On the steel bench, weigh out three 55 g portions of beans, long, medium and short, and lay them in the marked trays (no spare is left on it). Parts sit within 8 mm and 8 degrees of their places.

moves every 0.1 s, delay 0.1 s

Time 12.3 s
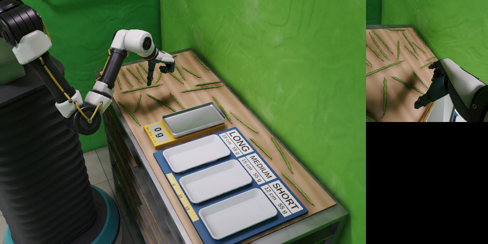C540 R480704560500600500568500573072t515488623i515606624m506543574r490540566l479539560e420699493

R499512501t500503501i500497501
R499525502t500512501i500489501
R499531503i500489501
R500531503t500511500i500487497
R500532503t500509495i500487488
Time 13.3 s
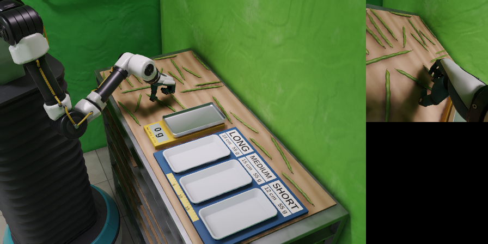C540 R480730562499600500568500574027t517517608i516573608m506543574r490540566l479539560e407704494

Rt500504499i500495500
hold
Rt500499500
Rt500502500i500499500
Rt500503500
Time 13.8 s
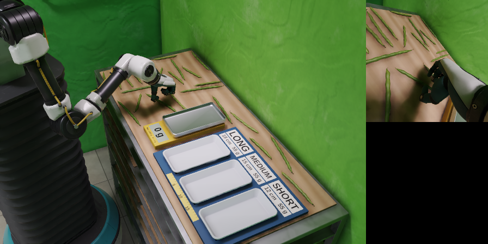C540 R480730562500600500568500574017t517523606i517567608m506543574r490540566l479539560e407704494

Rt500501500
Rt500502499i500497499m500500499r500500499l500500499
Rt501500500i500499500m500501500r500501500l501500500
Rt500501500i500501500
Rt500501500i500501500m500500501
hold
R499500501t500501500
R499502501
R499504501
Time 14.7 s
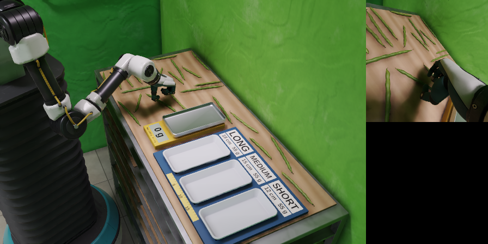C540 R480730562500600500568500574013t517527606i517567608m506543574r490541566l479539560e407704494

R500504501499500499500
R500504501r500499500
R499504502
R499505501
R499505501
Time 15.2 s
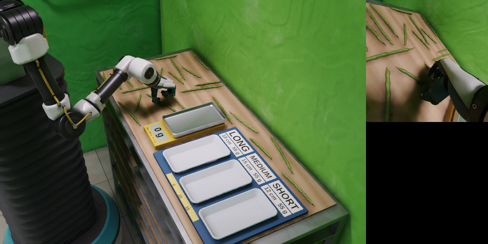C540 R481733562500600500568500574013t517527606i517567608m506543574r490540566l479539560e405705495

R499504500
R499504500
R500504501
R499505501
R499504501
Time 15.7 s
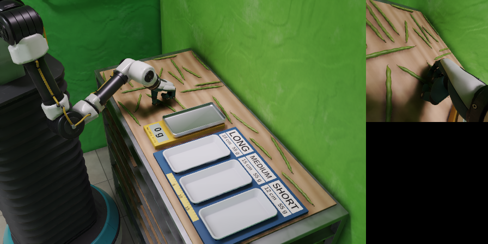C540 R481737562500600500568500574013t517527606i517567608m506543574r490540566l479539560e404705495

R499504500
R500504500
R499505501
R499505501
R499498500
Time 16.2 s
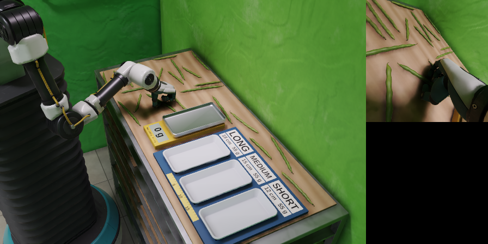C540 R481739562501600500568500574013t517527606i518566607m506543574r490540566l479539560e403705496

hold
hold
hold
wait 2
R499499501t500505500i500495500
hold
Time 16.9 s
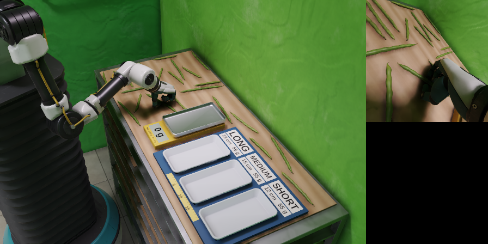C540 R481739562500600500568500574013t517527606i517566608m506543574r490540566l479539560e404705495

hold
Ri500495500
Rt500501500
Rt500502500i500495500
Rt501503500i501495500
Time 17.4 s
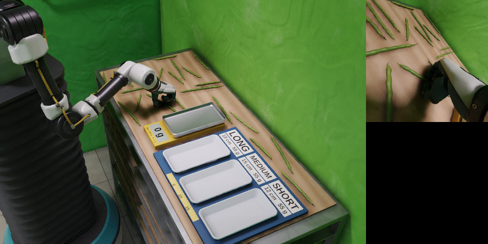C540 R481739562500600500568500574004t517533606i518559608m506543574r490540566l479539560e404705496

Rt501503500i501495500
Rt500503500i500495500
Rt500500499i500499499
Rt500501498i500498498m500500497r500500497l500500498
Rl500500497
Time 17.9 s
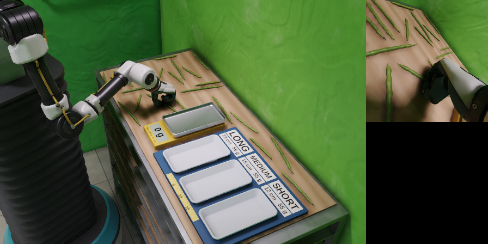C540 R481739562500600500568500574000t517535606i519556608m506543574r490540566l479539560e404705496

R499497501t500503499i500497499m500500497r500500497
R499491501m500500497r500500497l500500497
R499485501m500500497r500500497
R499480501i501497499m500500497l500501498
R500480500t501503499m500500497r500501498
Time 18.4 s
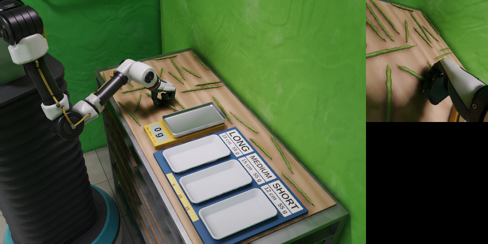C540 R481736562500600500568500574000t517535606i519555608m506544569r491540562l479539555e404705495

R500487500
R499495501
Rr499501499l500501499
hold
R501497500
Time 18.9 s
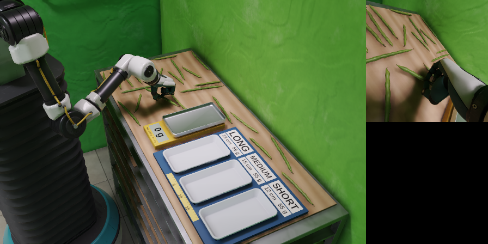C540 R481731562500600500568500574000t518535606i519555608m506544566r490541559l478541554e406705495

R509489495500502500500
R520482489500506500500
R534482482500509500500
R543486476500511501500
R548487473500513500500
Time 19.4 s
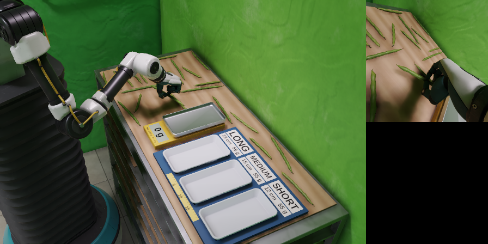C540 R492725556500600500574500567000t518535606i519555608m506544566r490541559l478541554e419698487

R549487473500514500500
R548487473500514500500
R546488474500513499500
R544492476500512499500
R539497478500510499500
